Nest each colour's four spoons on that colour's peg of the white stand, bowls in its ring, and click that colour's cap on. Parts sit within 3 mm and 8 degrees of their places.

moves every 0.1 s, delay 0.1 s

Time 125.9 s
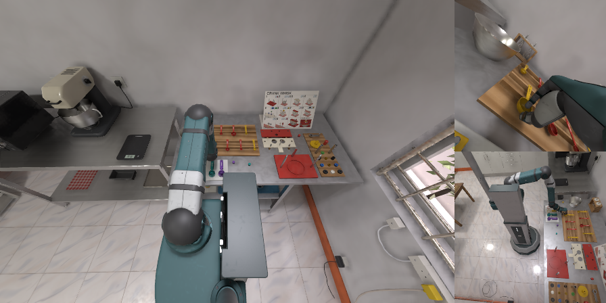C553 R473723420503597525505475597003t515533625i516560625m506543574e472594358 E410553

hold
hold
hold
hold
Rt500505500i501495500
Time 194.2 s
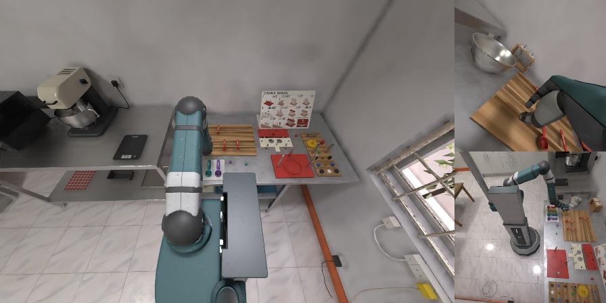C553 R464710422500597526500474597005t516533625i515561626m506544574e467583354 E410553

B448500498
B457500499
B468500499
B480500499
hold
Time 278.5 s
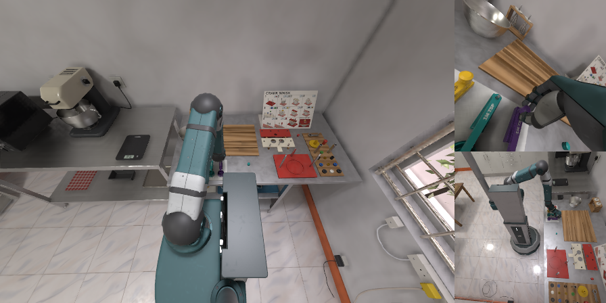C553 R487716397500600500519500598010t515533624i524558626m506559625e481577350 E410553

Rt502522492
Rt502522492m500489495
Rm499489495
R500501500
R500503500
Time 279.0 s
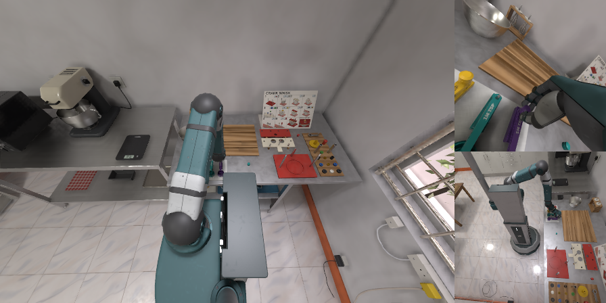C553 R487716397500600500519500598010t515533624i525558626m507559625e481578350 E410553

R500504500
R500505499t503526490i496486494m499488494
R500505499t504529487i496484493m499487493
Rt504531486i496483492m499486492
R500504499i496483493m499486493
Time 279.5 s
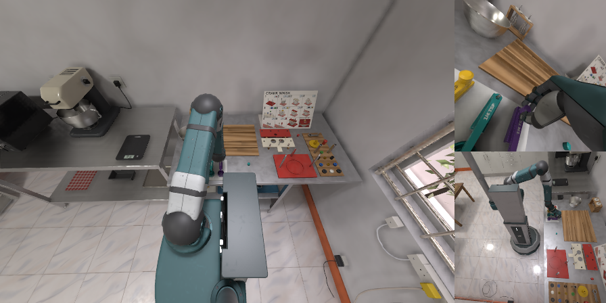C553 R487717397500600500520500598009t515534624i526557625m506558625e481578351 E410553

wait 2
R500501500
R500498500
R500498500
R500498500t504527488i495484493m499487494
Rt503521492i496487495m499490496
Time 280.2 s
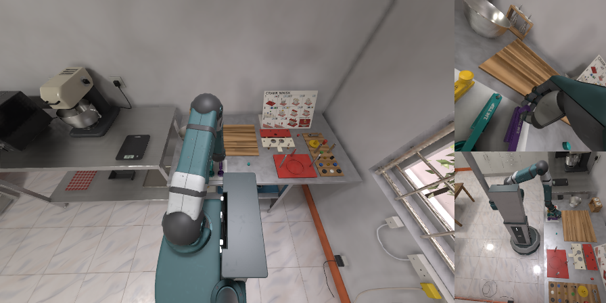C553 R486717397500600500519500598009t515533624i525558626m506558625e481578350 E410553

hold
Rm500490495
hold
R500498500
R500497500
hold
Rt503524491i496485494
Rt504527489i496484493m500488494
Rt504529487i495482492m500487493
Rt502516495i497491497m500493497
Rt499500500i500501500m499500500
Rt500498500i501502500m499502500
Rt500496500i500504500m499504500
Rt500491499i501512499m500510499
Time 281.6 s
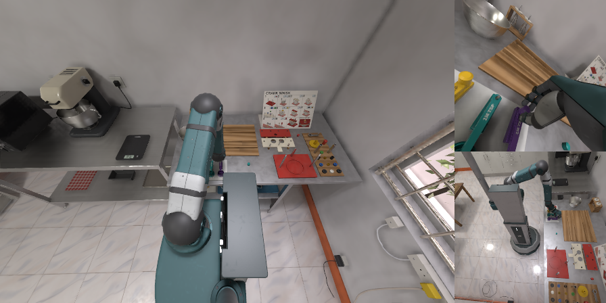C553 R486716397500600500519500598015t515530625i525560626m506560625e481577350 E410553

Rt500491499i499512499m500510499
Rt500495500i499508500m501507500
Ri498502500
hold
R500501499t501501500
Ri500499500
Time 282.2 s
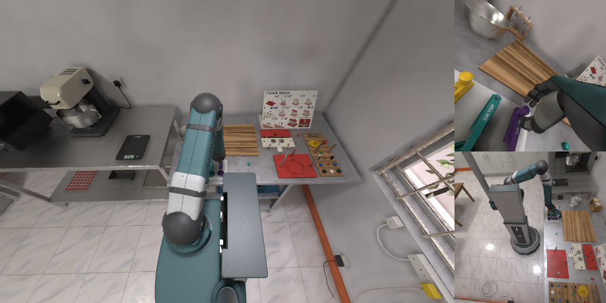C553 R486716397500600500519500598032t515523624i524570625m507570625e481577350 E410553

R500501500
hold
hold
R500493500
R501485499
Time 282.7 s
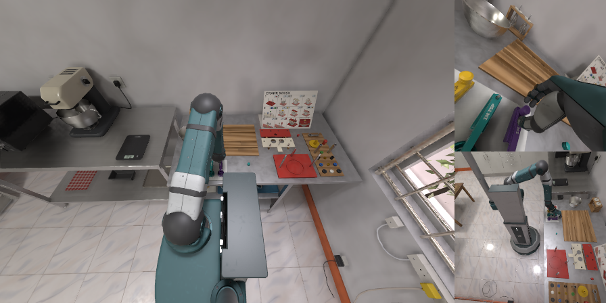C553 R486715397500600500519500598031t515524624i524569625m507570625e481576350 E410553

R505480499
R509480498500502500500
R517487496500504500500
R522495494500505500500
R516499496500504500500
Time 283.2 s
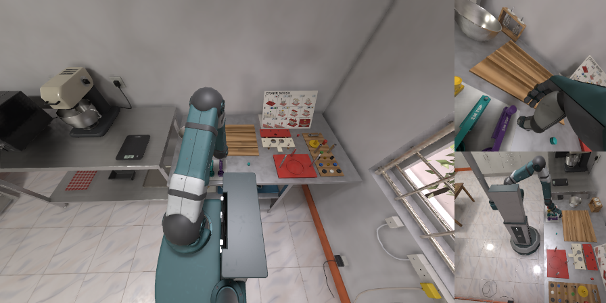C553 R493708395500600500524500597031t515524624i524569625m507570625e484570345 E410553

hold
hold
hold
B499500500
B490500500
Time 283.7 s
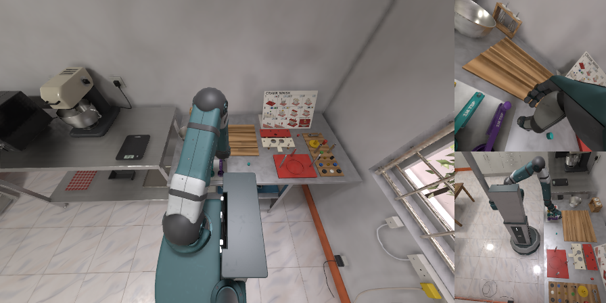C553 R495708395500600500526500597031t515524624i524569625m507570625e485570345 E410553

B476500500
B461500500
B452500501
B450500501
B455500501
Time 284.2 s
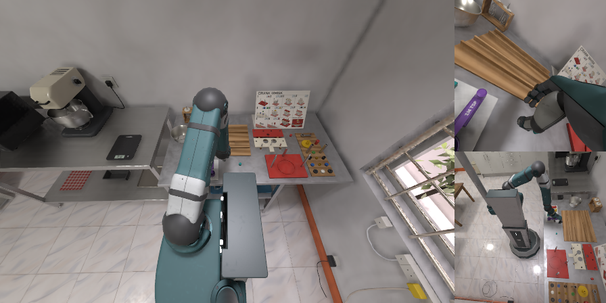C553 R494708395500600500526500597031t515524624i524569625m507570625e484570345 E410553

B466500500
B483500500
R498499500
hold
hold
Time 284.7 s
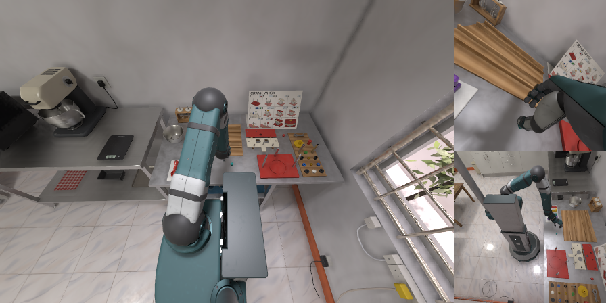C553 R495707395500600500526500597031t515524624i524569625m507570625e486569345 E410553

hold
hold
hold
hold
hold
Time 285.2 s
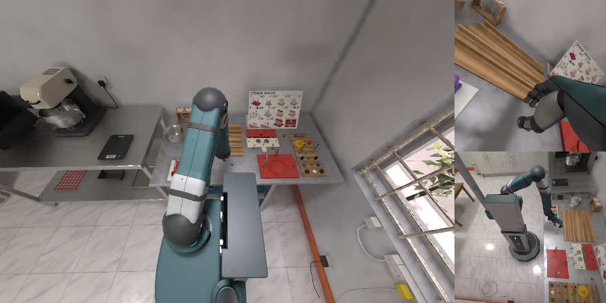C553 R495707395500600500526500597031t515524624i524569625m507570625e485569345 E410553

R519513500500504500500
R535526500500508500500
R530526500500507500500
R517519499
R506510498
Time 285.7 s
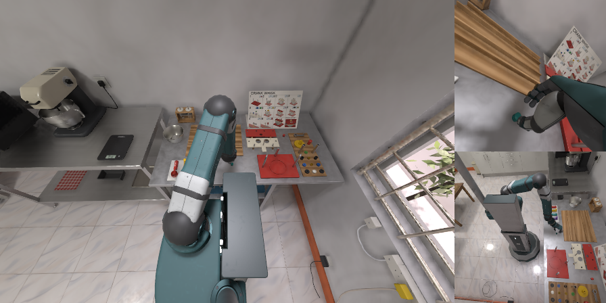C553 R505717395500600500534500594031t515524624i524569625m507570625e492579348 E410553

R502503499500501500500
hold
hold
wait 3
R499500500
hold
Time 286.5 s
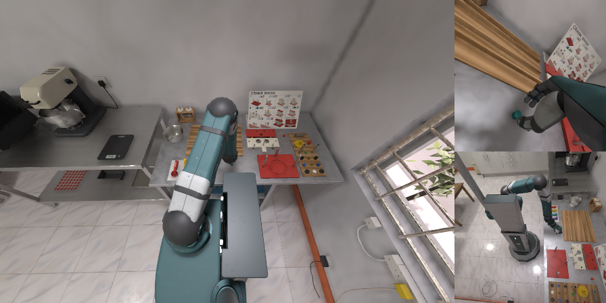C553 R506718395500600500535500594031t515524624i524569625m507570625e493580348 E410553

hold
hold
R501507500
R501514500501500499500
R501516500
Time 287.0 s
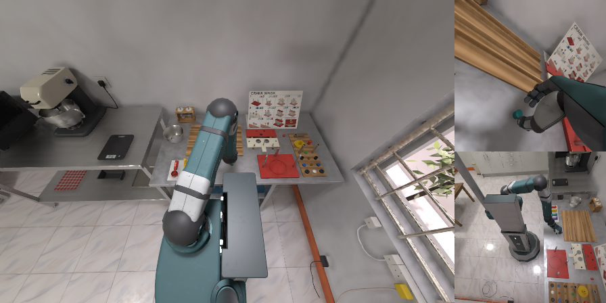C553 R506721395500600500535500594031t515524624i524569625m507570625e493582349 E410553

R501516500500500500500
R500514499
R500511500
R500506500
hold
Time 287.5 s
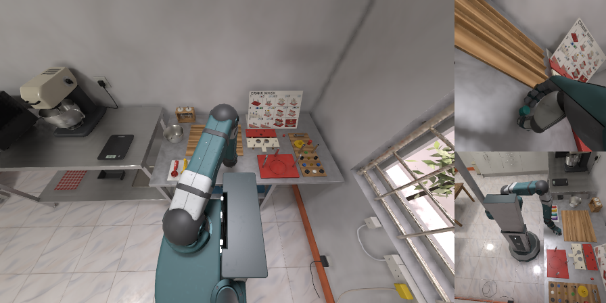C553 R507728395500600500535500594031t515524624i524569625m507570625e494588352 E410553

hold
Rt500504500i500495500m500495500
hold
Rt500504500i500495500m500495500
Rt500504500i500495500m500495500
Ri500495500m500495500
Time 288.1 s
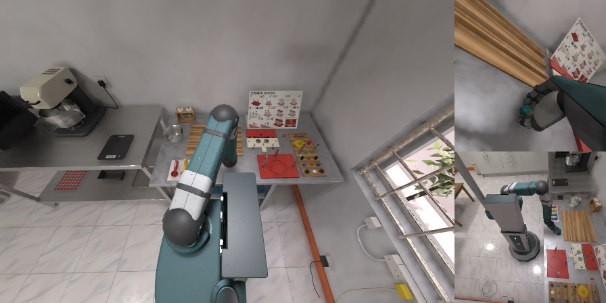C553 R507728395500600500535500594021t516528624i524563625m507564625e494588352 E410553

Rt500504500i500495500m500495500
Rt500504500i500495500m500495500
Rt500501500m500495500
Rt500499500i500500499m500495500
Rt501512497i499494498m499495498
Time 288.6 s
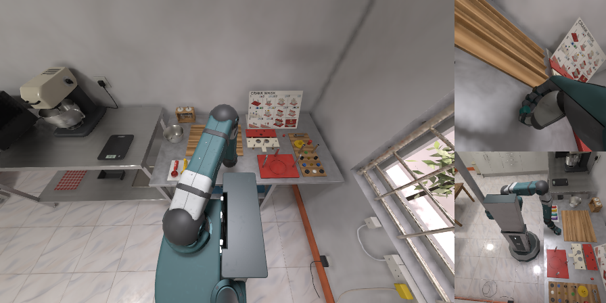C553 R507728395500600500535500594014t515529625i524559626m507558626e494588352 E410553

Rt502525492i498489496m499491495
Rt502527490i498488496m499491494
Rt502522492
Rt502522492i497487496m500490495
hold
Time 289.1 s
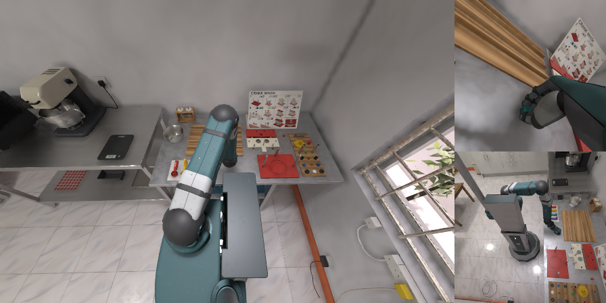C553 R507728395500600500535500594010t515533624i525558626m506557625e494588352 E410553

hold
hold
R500494500
R500486500
R500470500
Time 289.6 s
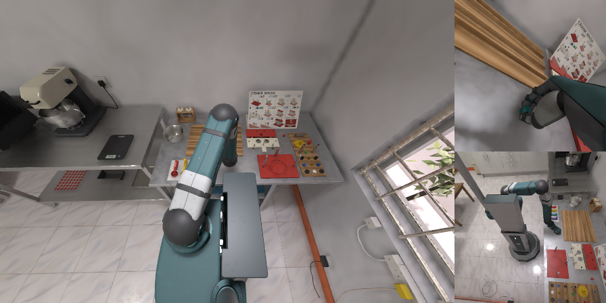C553 R506725395500600500535500594010t515533624i525558626m507558625e494586351 E410553

R498457500
R491458501500498500500t503524491i497487495m498488495
R481468504500495500500t503527489i496485494m498487494
R466483507500492500500t504530487i496484493m499486493
R454494509501489500500t504528488m500487493
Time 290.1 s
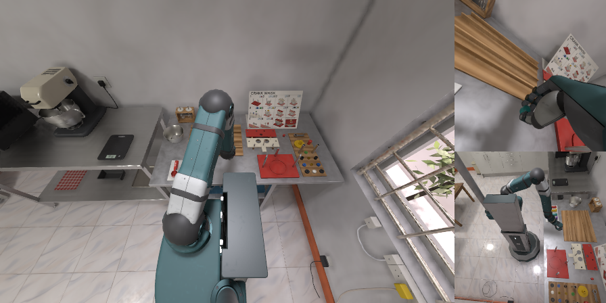C553 R498707396500600501528499596009t515533624i524558626m506557625e486570344 E410553

R448499508501488500500t503523491i497486494m500489494
R447500506501488500500t503524491
R446500504501488500500t503527489i497485494m499488494
R445500502501488500500t504530487i496484493m499487493
R446500499502488500500t504531486i496483493m499486493
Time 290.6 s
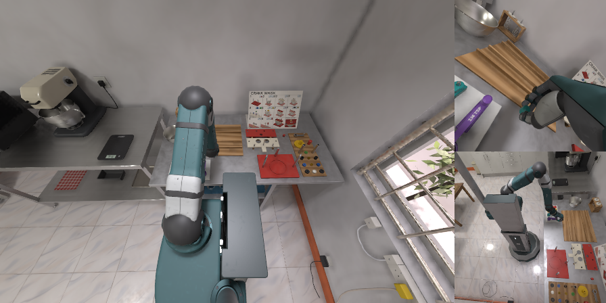C553 R471707399501600503505497600009t516533624i525557626m507557625e471569347 E410553

R446500497502488501500
R446500495501488501500
R447501494501488501500
R460502495501491501500
R474503496501495501500
